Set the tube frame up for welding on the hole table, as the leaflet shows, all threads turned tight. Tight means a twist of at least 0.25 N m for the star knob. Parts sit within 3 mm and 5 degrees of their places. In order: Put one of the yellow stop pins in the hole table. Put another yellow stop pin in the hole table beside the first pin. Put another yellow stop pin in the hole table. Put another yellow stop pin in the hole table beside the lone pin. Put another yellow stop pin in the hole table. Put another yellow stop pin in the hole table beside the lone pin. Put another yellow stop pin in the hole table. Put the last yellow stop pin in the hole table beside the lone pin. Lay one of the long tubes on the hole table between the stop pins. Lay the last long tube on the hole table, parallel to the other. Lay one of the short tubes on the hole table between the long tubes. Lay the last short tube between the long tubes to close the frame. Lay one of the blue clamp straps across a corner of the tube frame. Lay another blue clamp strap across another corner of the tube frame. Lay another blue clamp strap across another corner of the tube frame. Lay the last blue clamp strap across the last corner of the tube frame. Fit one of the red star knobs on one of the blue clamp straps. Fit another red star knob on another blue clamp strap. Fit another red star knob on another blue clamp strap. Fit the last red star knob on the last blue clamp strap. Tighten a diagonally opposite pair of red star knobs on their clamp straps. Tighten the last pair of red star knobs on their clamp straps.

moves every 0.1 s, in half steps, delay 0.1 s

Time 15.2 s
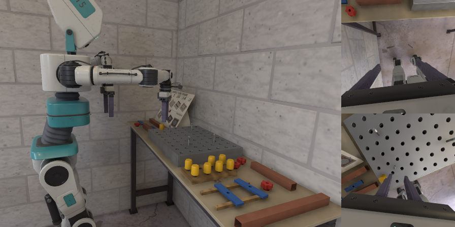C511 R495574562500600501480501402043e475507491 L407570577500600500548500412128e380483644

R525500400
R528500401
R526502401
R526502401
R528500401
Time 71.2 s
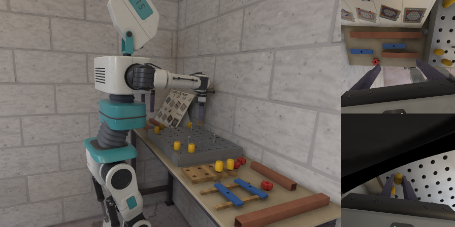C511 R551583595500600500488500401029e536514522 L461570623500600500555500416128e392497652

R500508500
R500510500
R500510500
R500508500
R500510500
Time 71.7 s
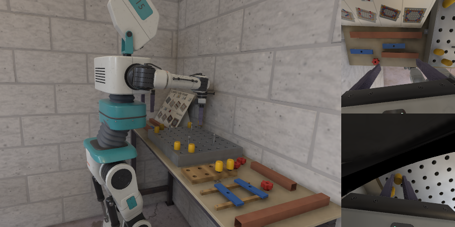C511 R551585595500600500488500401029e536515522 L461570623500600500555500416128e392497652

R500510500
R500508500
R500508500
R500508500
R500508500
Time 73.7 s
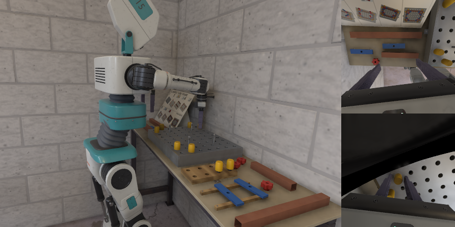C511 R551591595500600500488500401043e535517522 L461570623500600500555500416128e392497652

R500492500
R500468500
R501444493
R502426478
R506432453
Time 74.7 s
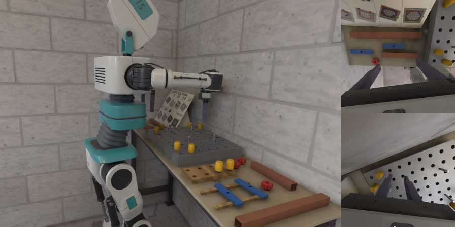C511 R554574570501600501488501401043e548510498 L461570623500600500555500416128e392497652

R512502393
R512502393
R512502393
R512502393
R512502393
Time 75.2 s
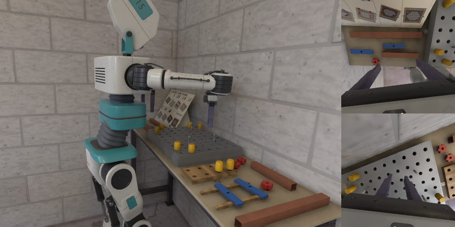C511 R558574541501600501488501401043e551511468 L461570623500600500555500416128e392497652

R512502393
R512500393
R513500395
R513500395
R513502395
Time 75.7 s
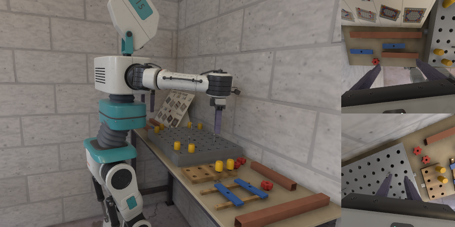C511 R561574511500600501488501401043e543511440 L461570623500600500555500416128e392497652

R513502395
R513500395
R510500394
R510502394
R513510399
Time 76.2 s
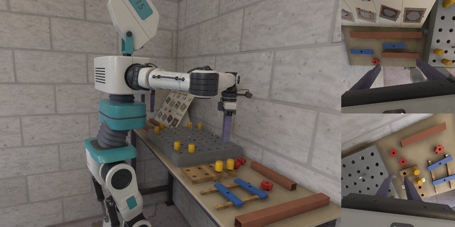C511 R565574481500600501489501401043e527509419 L461570623500600500555500416128e392497652

R513530411
R508548432
R505552463
R502542487
R501522497
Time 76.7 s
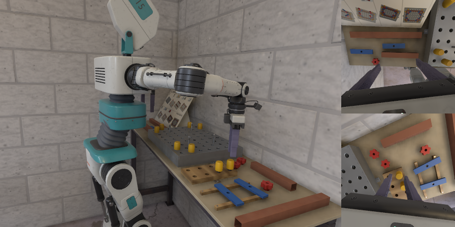C511 R567585463499600501489501401043e515507410 L461570623500600500555500416128e392497652

hold
hold
hold
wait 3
R496522497
R491542496
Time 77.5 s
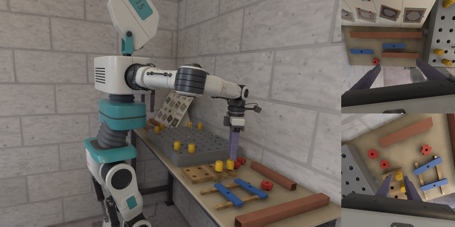C511 R567587463500600500488500401043e515507410 L461570623500600500555500416128e392497652

R494546497499500498500
R499542498
R500526500500500500500
hold
hold
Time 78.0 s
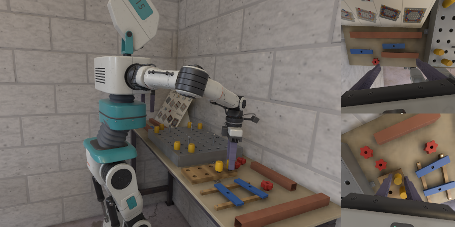C511 R566597462500600500488500401043e516508411 L461570623500600500555500416128e392497652

R500498500500500500460
R500498500500500500460
R500500500500500500460
hold
R500500500500500500467
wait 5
R500474500
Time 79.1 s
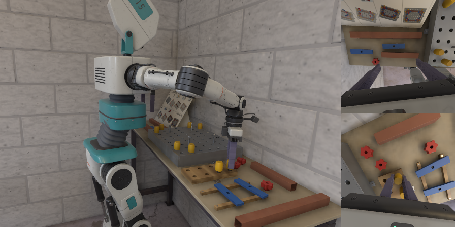C511 R566597462500600500488500401029e516508411 L461570623500600500555500416128e392497652

R502448504
R504428516
R507424533
R515450565
R520482591
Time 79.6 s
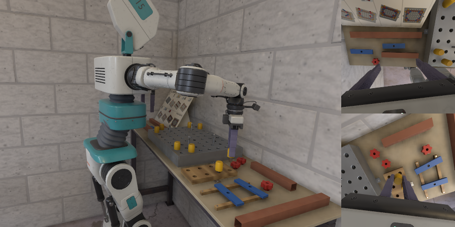C511 R567583466500600500488500401029e516507411 L461570623500600500555500416128e392497652

R523498601e573510563 Le502500499
R523498601
R523496601
R521500600
R523498601
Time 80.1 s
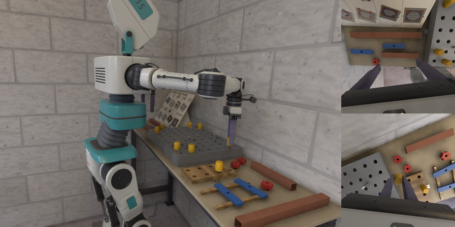C511 R573580493500600499488499401029e535510429 L461570623500600500555500416128e392497652

R523498601
R522498598
R519500590
R515506569
R511512544
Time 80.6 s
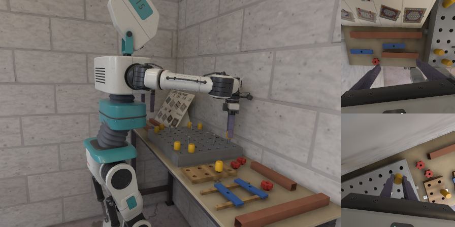C511 R579581520499600499488499401029e548513453 L461570623500600500555500416128e392497652

R504510520
hold
hold
hold
hold
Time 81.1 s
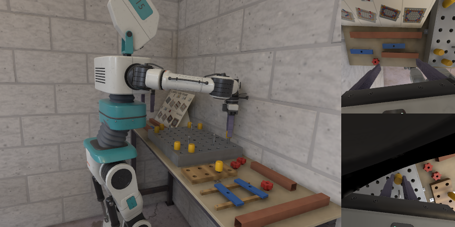C511 R580583526500600500488500401029e549514458 L461570623500600500555500416128e392497652

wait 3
R499500498
R499504498
R500508500
R500508500
R500508500
R500508500
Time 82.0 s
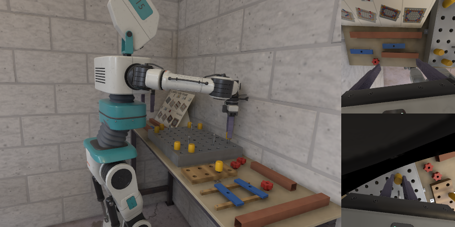C511 R580584526500600500488500401029e549514458 L461570623500600500555500416128e392497652

R500508500
R500508500
R500508500
R500508500
R500508500
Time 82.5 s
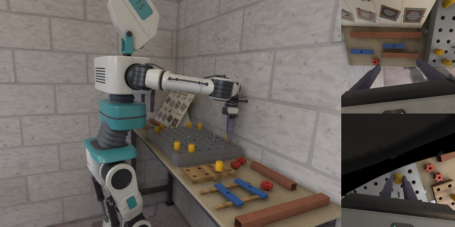C511 R580587526500600500488500401029e549515458 L461570623500600500555500416128e392497652

R498508501
R498508501
R500508500
R500508500
R500506500
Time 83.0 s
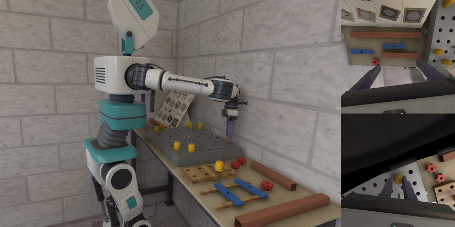C511 R580590526500600500488500401029e549517458 L461570623500600500555500416128e392497652

hold
hold
R500502500500500500514
hold
hold
hold
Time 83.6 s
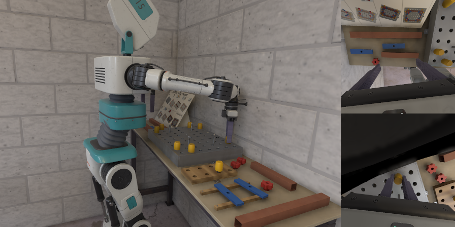C511 R580591526500600500488500401039e549517458 L461570623500600500555500416128e392497652

hold
hold
R500486500
R500460500
R498436492
R492422477
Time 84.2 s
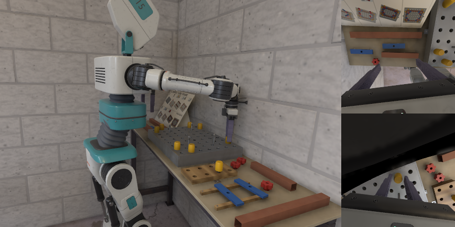C511 R580587526500600500488500401043e549515458 L461570623500600500555500416128e392497652

R481436453e488470454
R469468423e476478422
R463494404
R461500400
R461500400
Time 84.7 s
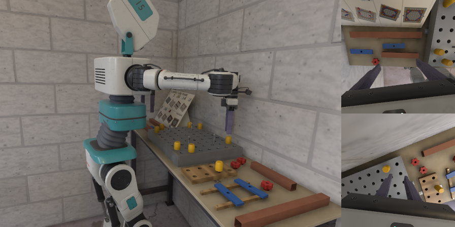C511 R575574513501600500488500401043e543510441 L461570623500600500555500416128e392498652

R461502400
R461502400
R462500402
R462500402
R461502400
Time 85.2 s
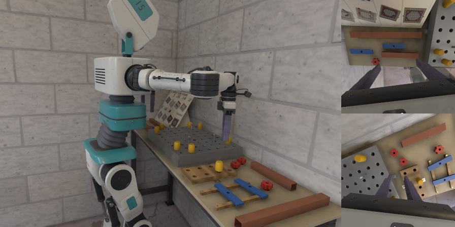C511 R563574482501600500488501401043e525509417 L461570623500600500555500416128e392498652

R462516407
R469536419
R477550442
R489552472
R497538490
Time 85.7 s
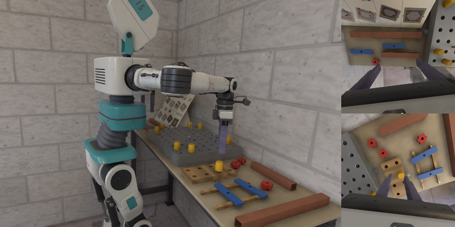C511 R554581459500600500488500401043e504507404 L461570623500600500555500416128e392498652

R499518498
hold
hold
hold
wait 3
R498520496
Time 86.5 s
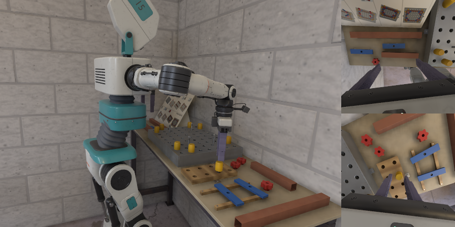C511 R554586458500600500488500401043e503506404 L461570623500600500555500416128e392498652

R496542493
R495548496
R499542498
R500526500
hold
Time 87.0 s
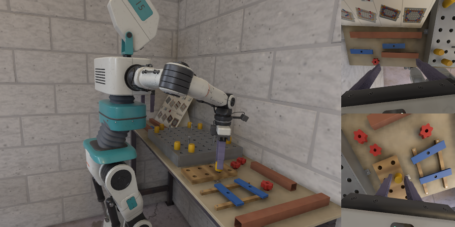C511 R553594457500600500488500401043e505506404 L461570623500600500555500416128e392498652

hold
R500498500500500500460
R500500500500500500460
R500500500500500500460
hold
R500500500500500500460
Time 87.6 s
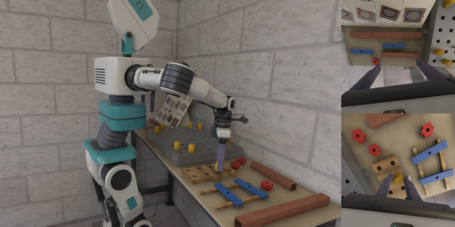C511 R553597457500600500488500401042e505506405 L461570623500600500555500416128e392498652

R500500500500500500490
R500500500500500500490
R500500500500500500490
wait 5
R500474500
R502444504
R507426517
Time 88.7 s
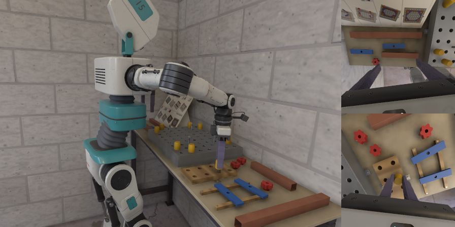C511 R553593457500600500488500401029e504506404 L461570623500600500555500416128e392498652

R514424538
R525452566
R536484590
R539500600e592512559
R539500600502500499500e586508565
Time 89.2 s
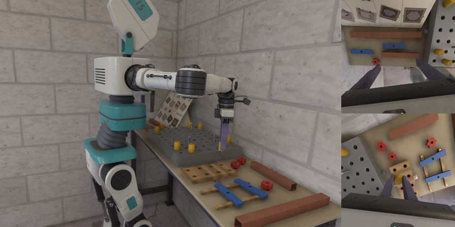C511 R560580474499600499488499401029e516508410 L461570623500600500555500416128e392498652

R539498600e579506569
R539498600e571510575
R538498598e565508581
R534500591e554504578
R527506570
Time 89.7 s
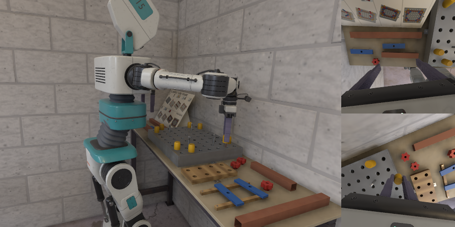C511 R570580502499600500488500401029e537511431 L461569623500600500555500416128e392497652

R518512545
R509510520
hold
hold
hold
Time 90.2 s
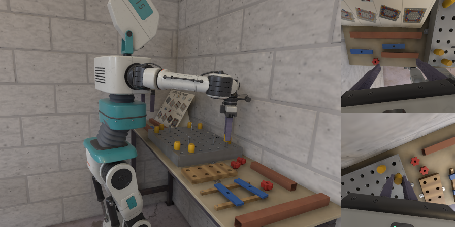C511 R574582510500600500488500401029e543512441 L461570623500600500555500416128e392497652

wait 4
R500500500
R500504500
R500508500
R500508500
R500508500
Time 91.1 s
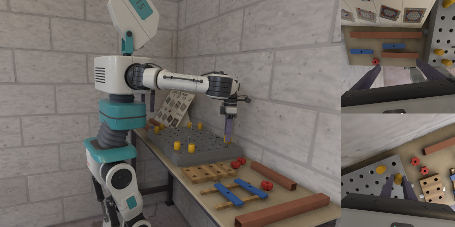C511 R574584510500600500488500401029e543512441 L461570623500600500555500416128e392497652

R498508501
R498510501
R500508500
R500508500
R500508500
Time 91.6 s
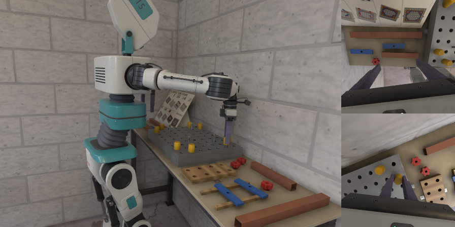C511 R574586510500600500488500401029e543513441 L461570623500600500555500416128e392497652

R500508500
R500508500
R500508500
R500510500
R500510500
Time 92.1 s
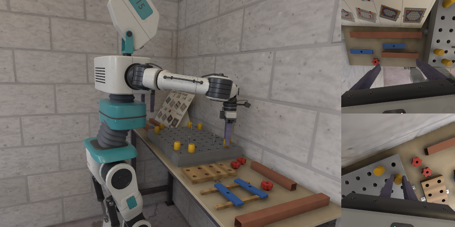C511 R574589510500600500488500401029e543514441 L461570623500600500555500416128e392497652

R500506500
hold
hold
R500502500500500500514
hold
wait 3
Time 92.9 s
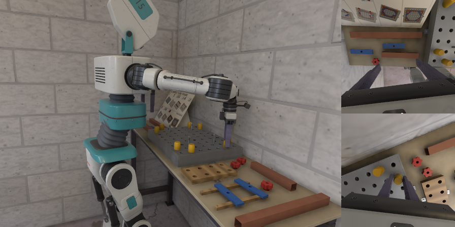C511 R574590510500600500488500401043e543514442 L461570623500600500555500416128e392497652

hold
R500486500 L505502502500510500460
R500462500 L516506505500528500460
R500438491500504500496 L526510511499548498460
R500422479500514500500 L535512513499564498500
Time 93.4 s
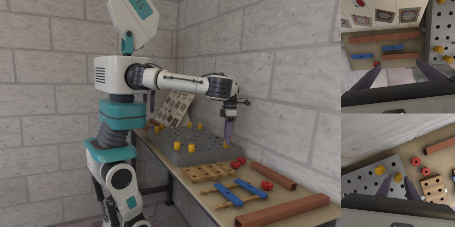C511 R574585510500600500488500401043e543513441 L464571624500600500541500409128e394497652

R502434453500530500500 L539514513500572500460
R502468421501550502500 L540516515500574500460
R502494399501564502500 L540516515500574500460e533492502
R501500394500566500500 L539514513501576497462
R502500396498566501500 L540514515501576497500
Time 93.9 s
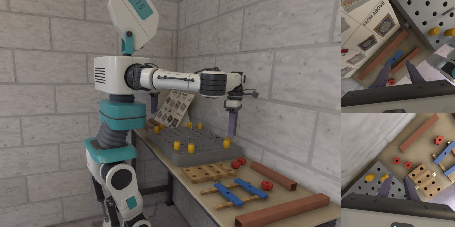C511 R574574490501600501448501415039e535509428 L474575628499600499473499404045e404497653

R502500396499568503500 L541516516499574498500
R502502396499568503500 L540520515500574500500
R502502396500566500500 L539524513502574499500e536502499
R503500398500566500500 L534532511501560497500
R502500396498566501500 L520540507499540498500
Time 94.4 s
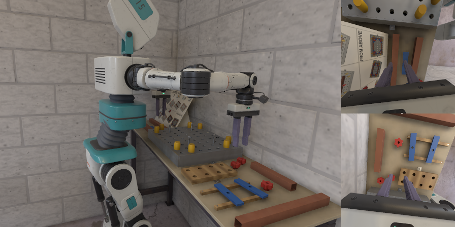C511 R575574461500600501407501464039e519508413 L485581632500600500417499445040e414498653

R504500395498566501500 L509534504500522500500
R504500395500566500500 L504516503
R502500396500566500500e461500478
R502500396498566501500e466502484
R503500398497566499500e473502488
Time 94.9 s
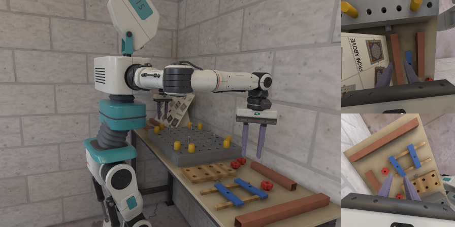C511 R576574432500600501404500528039e506506405 L487586633499600499410499457040e418500653

R502502396497566499500e479500491
R502500396498564501500e485500494
R502502396500564500500e494502497
R503518405499562498500
R502540417497554499500
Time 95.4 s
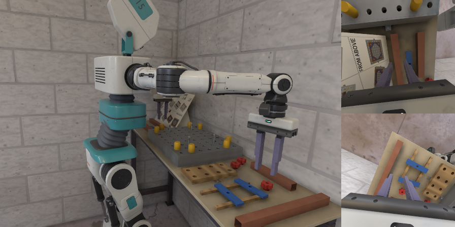C511 R576575403500600501440499580039e501507403 L487586633499600499410499457040e418500653

R502552442497536499500
R503552473497516499500
R502538492
R499516498500500500500
R500502500500500500500
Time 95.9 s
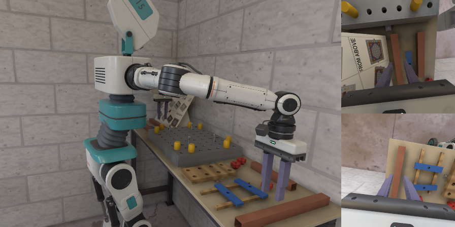C511 R577586392500600500460500592039e503507404 L487586633499600500410499457040e418500653

hold
R501500502
L495508512
L488520532502502499500
L480532550
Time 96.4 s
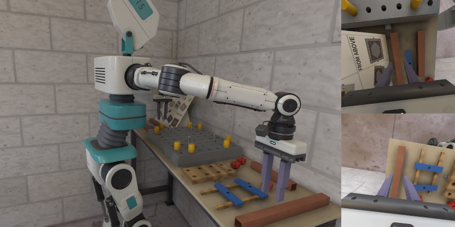C511 R577587392500600500460500592039e503507404 L487587635499600500410499457040e417500653

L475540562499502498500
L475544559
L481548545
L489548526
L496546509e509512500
